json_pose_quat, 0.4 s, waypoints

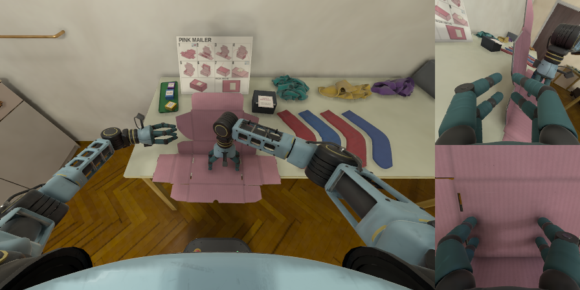R 444 -26 797, -12 0 -99, 2 100 0, 98, tips 21 -57 131, 19 57 132, -19 58 130, -19 -59 130. L 547 187 888, 29 -94 -16, -86 -33 38, 15, tips 19 14 131, 19 -16 130, -19 -15 130, -19 14 131. Base. Head 0 54. Camera 121 2 1389, 58 0 -81, 0 -100 0
{"right": {"position": [0.444, -0.026, 0.797], "rotation": [0.059, -0.008, -0.998, -0.002], "gripper": 0.098, "thumb": [0.021, -0.057, 0.131], "index": [0.019, 0.057, 0.132], "middle": [-0.019, 0.058, 0.130], "ring": [-0.019, -0.059, 0.130]}, "left": {"position": [0.547, 0.187, 0.888], "rotation": [0.479, 0.690, -0.324, 0.435], "gripper": 0.015, "thumb": [0.019, 0.014, 0.131], "index": [0.019, -0.016, 0.130], "middle": [-0.019, -0.015, 0.130], "ring": [-0.019, 0.014, 0.131]}, "base": [0.000, 0.000, 0.000], "head": [-0.002, 0.950]}

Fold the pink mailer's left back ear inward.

{"right": {"position": [0.444, -0.027, 0.787], "rotation": [0.069, -0.012, -0.998, 0.001], "gripper": 0.100, "thumb": [0.019, -0.058, 0.131], "index": [0.019, 0.058, 0.131], "middle": [-0.019, 0.058, 0.131], "ring": [-0.019, -0.058, 0.131]}, "left": {"position": [0.561, 0.204, 0.857], "rotation": [0.414, 0.677, -0.461, 0.398], "gripper": 0.004, "thumb": [0.019, 0.008, 0.131], "index": [0.019, -0.011, 0.131], "middle": [-0.019, -0.011, 0.131], "ring": [-0.019, 0.009, 0.131]}}
